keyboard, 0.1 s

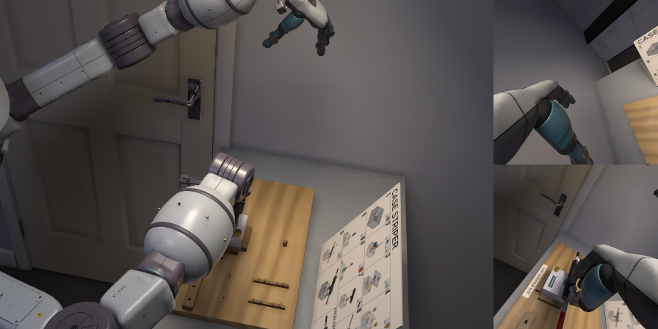R 27 990 1040, 1 100 3, 26 -4 96, 17, tips 21 39 154, 33 77 155, 9 77 154. L 166 680 1332, -21 93 31, -97 -15 -21, 119, tips 21 14 152, 30 -130 154, 6 -130 154. Base. Camera 1157, 4 63 78, 100 -6 0

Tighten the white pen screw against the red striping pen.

R> d1 q9
